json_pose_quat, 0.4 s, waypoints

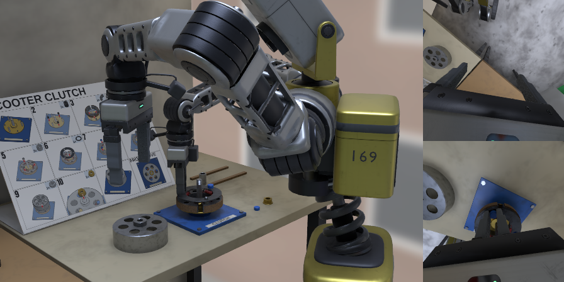R 390 -224 77, 0 0 -100, 14 -99 0, 15. L 319 248 297, 0 0 -100, 0 100 0, 110. Base. Camera -76 1138 618, 26 -92 -28, -96 -27 -1
{"right": {"position": [0.390, -0.224, 0.077], "rotation": [0.000, 0.998, 0.069, -0.002], "gripper": 0.015}, "left": {"position": [0.319, 0.248, 0.297], "rotation": [0.001, 0.000, -1.000, 0.000], "gripper": 0.110}, "base": [0.000, 0.000, 0.000]}

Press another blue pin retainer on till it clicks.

{"right": {"position": [0.389, -0.224, 0.081], "rotation": [0.001, 0.998, 0.069, -0.003], "gripper": 0.030}, "left": {"rotation": [0.000, 0.000, -1.000, 0.000]}}
